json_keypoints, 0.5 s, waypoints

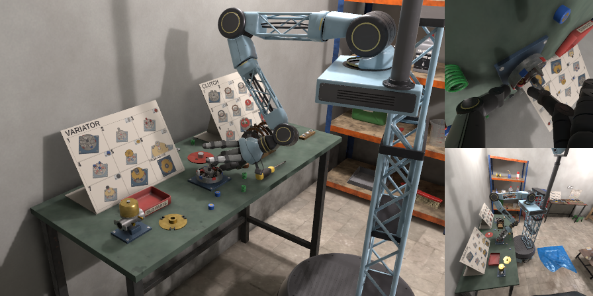R 526 174 55, 83 24 -50, 17 74 65, 33, tips 0 -29 176, 30 123 159, 0 27 178, -30 122 159. Camera -128 1570 832, 38 -82 -42, -91 -42 0
{"arm": {"points": [425.9, 145.1, 114.6, 521.1, 154.7, 37.5, 530.2, 193.8, 71.6], "thumb": [0.0, -29.0, 176.5], "index": [30.3, 122.7, 158.9], "middle": [0.0, 27.0, 178.2], "ring": [-30.3, 122.5, 158.7]}}

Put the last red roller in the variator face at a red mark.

{"arm": {"points": [425.5, 142.8, 125.3, 520.4, 153.6, 48.7, 529.0, 189.8, 80.0], "thumb": [0.0, -26.5, 174.6], "index": [30.3, 123.3, 158.2], "middle": [0.0, 22.0, 176.8], "ring": [-30.3, 122.7, 158.0]}}
